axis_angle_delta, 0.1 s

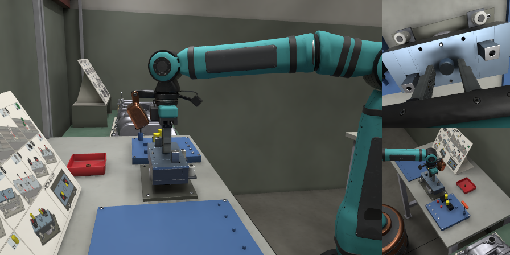R 576 -66 988, 0 0 -100, -26 96 0, 40. Camera 450 753 1241, 7 -97 -23, -100 -8 3

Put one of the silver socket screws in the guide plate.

position: -0.5 -1.3 3.0; rotation: 0.02 -0.04 1.00 5.3
